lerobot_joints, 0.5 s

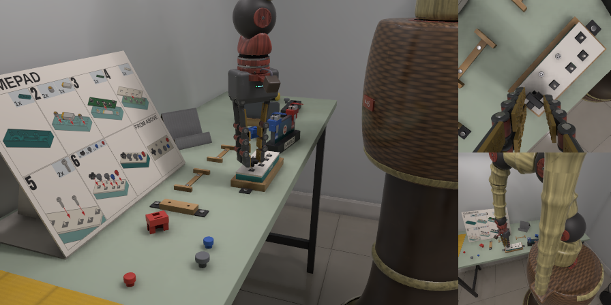R joints -14 28 48 91 -2 14 85, 488 115 71, -1 -1 -100, -93 -35 1, 26. Torso joints 395. Base. Camera 587 939 382, -6 -94 -35, -100 6 0
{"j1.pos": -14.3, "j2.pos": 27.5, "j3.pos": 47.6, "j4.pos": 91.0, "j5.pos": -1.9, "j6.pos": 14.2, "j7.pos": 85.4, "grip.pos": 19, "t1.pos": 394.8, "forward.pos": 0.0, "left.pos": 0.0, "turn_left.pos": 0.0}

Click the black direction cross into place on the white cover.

{"j1.pos": -14.3, "j2.pos": 28.3, "j3.pos": 47.8, "j4.pos": 90.5, "j5.pos": -1.9, "j6.pos": 13.6, "j7.pos": 85.4, "grip.pos": 0, "t1.pos": 394.8, "forward.pos": -0.1, "left.pos": -0.2, "turn_left.pos": 0.0}
